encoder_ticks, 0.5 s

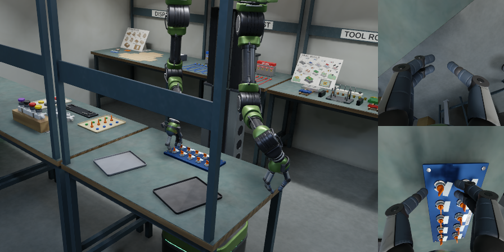R joints -45 -25 106 -26 -58 -129, 275 -67 869, -11 -1 -99, -99 -6 11, 51, tips 0 -35 145, 12 34 147, -12 33 147. L joints 42 14 74 -40 -93 -83, 379 580 912, 0 0 -100, -75 66 0, 24, tips 0 21 145, 12 -20 147, -12 -20 146. Torso joints 800. Base. Camera 1707 1076 1727, -75 -55 -37, -60 80 4
1533,1769,3258,1757,1388,576,51,0,-35,145,12,34,147,-12,33,147,2522,2207,2888,1597,995,1102,24,0,21,145,12,-20,147,-12,-20,146,800,0,0,2048

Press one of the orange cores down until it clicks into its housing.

1518,1764,3312,1726,1300,654,51,0,-34,145,12,34,147,-12,33,147,2522,2207,2888,1597,995,1102,24,0,20,145,12,-21,147,-12,-19,146,800,0,0,2048
